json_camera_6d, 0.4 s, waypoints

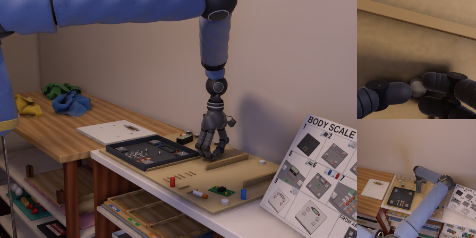R 125 138 1704, -3 97 24, -67 16 -72, 9, tips 0 -17 158, 15 15 159, -15 13 160. Base. Camera 588, 2 -97 -26
{"arm": {"position": [0.125, 0.138, 1.704], "rotation": [0.739, 0.186, -0.647, -0.673, 0.157, -0.723], "gripper": 0.009, "thumb": [0.000, -0.017, 0.158], "index": [0.015, 0.015, 0.159], "middle": [-0.015, 0.013, 0.160]}, "base": [0.000, 0.000, 0.000]}

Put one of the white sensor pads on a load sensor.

{"arm": {"position": [0.125, 0.125, 1.700], "rotation": [0.736, 0.188, -0.650, -0.676, 0.156, -0.720], "gripper": 0.005, "thumb": [0.000, -0.016, 0.158], "index": [0.015, 0.013, 0.159], "middle": [-0.015, 0.011, 0.159]}, "base": [0.000, 0.000, 0.000]}
